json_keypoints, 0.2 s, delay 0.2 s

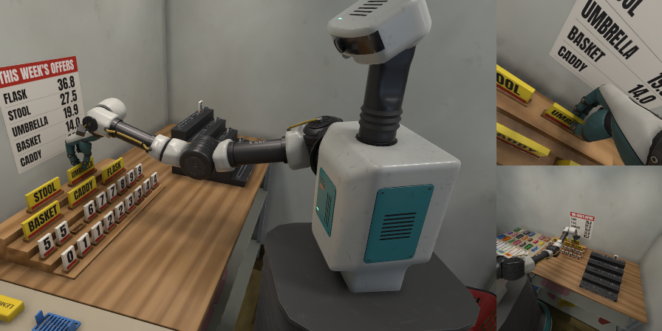R 712 -481 125, 7 -3 -100, 93 -35 7, 5, tips 15 35 125, 24 56 126, 7 56 126, -10 40 66, -21 39 60. Base. Camera 330 480 619, -15 -88 -44, -99 12 9
{"arm": {"points": [703.6, -477.6, 245.0, 699.9, -476.3, 124.4, 723.4, -485.2, 126.2], "thumb": [15.0, 35.5, 124.9], "index": [23.9, 55.6, 126.1], "middle": [6.9, 55.7, 125.9], "ring": [-9.8, 40.5, 65.7], "little": [-21.4, 38.7, 59.7]}, "base": [0.0, 0.0, 0.000]}

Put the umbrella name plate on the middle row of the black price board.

{"arm": {"points": [703.8, -477.2, 251.0, 702.4, -476.8, 130.6, 721.1, -483.9, 132.0], "thumb": [16.0, 47.5, 120.4], "index": [23.0, 51.2, 124.0], "middle": [5.6, 51.4, 123.8], "ring": [-9.8, 40.5, 62.7], "little": [-20.4, 38.7, 56.7]}, "base": [-0.1, 0.0, 0.000]}
